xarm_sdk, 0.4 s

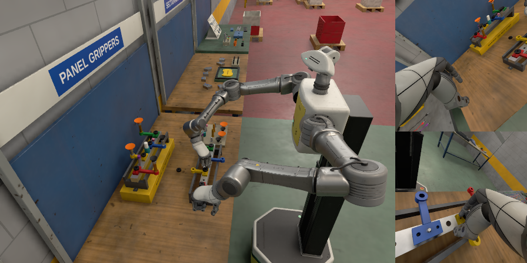R 587 77 111, 0 1 -100, -67 75 0, 18, tips 14 24 134, 17 71 134, 7 47 79, -11 43 71. L 501 550 334, 0 0 -100, -98 20 0, 26, tips 14 -21 134, 16 -80 136, 7 -47 80, -11 -44 71. Base. Camera 378 1151 1134, 18 -79 -58, -98 -19 -5
right.set_servo_cartesian([586.6, 77.3, 110.9, 179.9, 0.3, -138.3])
right.set_gripper_position(150)
right.move_thumb(14.3, 24.4, 133.8)
right.move_index(17.0, 70.5, 134.4)
right.move_middle(6.7, 47.0, 79.2)
right.move_ring(-10.6, 43.2, 70.6)
left.set_servo_cartesian([501.4, 550.1, 334.1, -180.0, 0.1, -101.6])
left.set_gripper_position(215)
left.move_thumb(13.8, -21.2, 133.9)
left.move_index(16.4, -80.4, 135.6)
left.move_middle(6.8, -46.8, 79.8)
left.move_ring(-10.9, -43.7, 71.4)
base.move(0.0, 0.0, 0.0)

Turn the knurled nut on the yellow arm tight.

right.set_servo_cartesian([590.3, 107.4, 109.9, 179.8, 0.2, -138.2])
right.set_gripper_position(185)
right.move_thumb(14.5, 24.4, 133.8)
right.move_index(16.0, 79.5, 135.7)
right.move_middle(6.7, 47.4, 78.7)
right.move_ring(-10.6, 43.1, 70.3)
left.set_servo_cartesian([502.5, 552.5, 332.3, -180.1, 0.0, -101.6])
left.move_thumb(13.6, -20.8, 134.4)
left.move_index(15.8, -80.1, 135.6)
left.move_middle(6.8, -46.6, 79.8)
left.move_ring(-10.9, -43.9, 71.0)
base.move(-0.2, 0.0, 0.0)
